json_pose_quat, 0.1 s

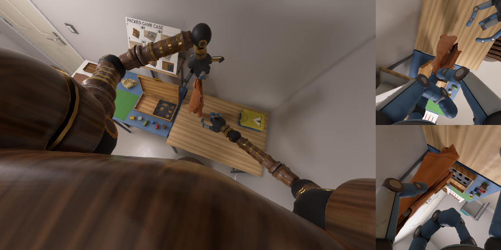R 548 3 304, 51 73 -45, -82 57 0, 70, tips 0 -44 179, 140 0 161, 0 45 179, 26 0 113. L 652 128 610, 17 0 -98, -48 -88 -8, 1, tips 0 7 177, -26 0 114, 1 -13 179, -140 0 160. Base. Head 18 69. Camera 91 17 1231, 34 11 -93, 31 -95 0
{"right": {"position": [0.548, 0.003, 0.304], "rotation": [0.465, -0.393, 0.756, 0.243], "gripper": 0.070, "thumb": [0.000, -0.044, 0.179], "index": [0.140, 0.000, 0.161], "middle": [0.000, 0.045, 0.179], "ring": [0.026, 0.000, 0.113]}, "left": {"position": [0.652, 0.128, 0.610], "rotation": [0.020, -0.965, 0.248, -0.085], "gripper": 0.001, "thumb": [0.000, 0.007, 0.177], "index": [-0.026, 0.000, 0.114], "middle": [0.001, -0.013, 0.179], "ring": [-0.140, 0.000, 0.160]}, "base": [0.000, 0.000, 0.000], "head": [0.319, 1.197]}

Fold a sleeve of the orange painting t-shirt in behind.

{"right": {"position": [0.550, 0.011, 0.304], "rotation": [0.468, -0.391, 0.753, 0.246], "thumb": [0.000, -0.045, 0.179], "ring": [0.026, 0.000, 0.114]}, "left": {"position": [0.651, 0.129, 0.611], "rotation": [0.016, -0.976, 0.197, -0.086], "gripper": 0.000, "thumb": [0.000, 0.003, 0.175], "middle": [0.000, -0.005, 0.175]}}
